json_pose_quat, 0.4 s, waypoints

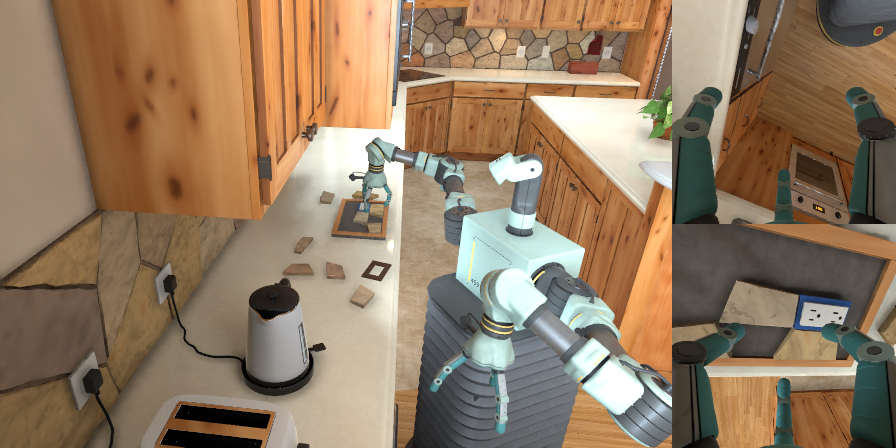R 68 -769 76, -3 -15 -99, -78 -61 12, 93, tips 0 -57 147, 48 28 147, -44 25 147. L 362 319 148, 17 5 -98, -89 -42 -18, 142, tips 0 82 147, 71 -41 147, -71 -41 147. Base. Camera 901 911 891, -33 -83 -44, -93 37 1
{"right": {"position": [0.068, -0.769, 0.076], "rotation": [0.073, 0.898, -0.434, 0.019], "gripper": 0.093, "thumb": [0.000, -0.057, 0.147], "index": [0.048, 0.028, 0.147], "middle": [-0.044, 0.025, 0.147]}, "left": {"position": [0.362, 0.319, 0.148], "rotation": [0.069, -0.842, 0.532, -0.060], "gripper": 0.142, "thumb": [0.000, 0.082, 0.147], "index": [0.071, -0.041, 0.147], "middle": [-0.071, -0.041, 0.147]}, "base": [0.000, 0.000, 0.000]}

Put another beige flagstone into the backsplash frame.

{"right": {"position": [0.185, -0.686, 0.084], "rotation": [0.124, 0.887, -0.429, 0.119], "gripper": 0.087, "thumb": [0.000, -0.055, 0.146], "index": [0.046, 0.026, 0.147], "middle": [-0.044, 0.026, 0.147]}, "left": {"position": [0.363, 0.319, 0.148]}}
